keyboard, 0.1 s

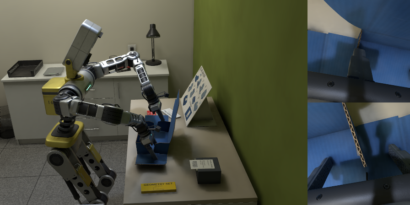R -18 1041 1629, 42 91 -3, -8 0 -100, 109. L 25 964 1867, 38 92 -3, -9 0 -100, 0. Base. Camera 1059, -1 41 91, 100 3 0

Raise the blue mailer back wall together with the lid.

-
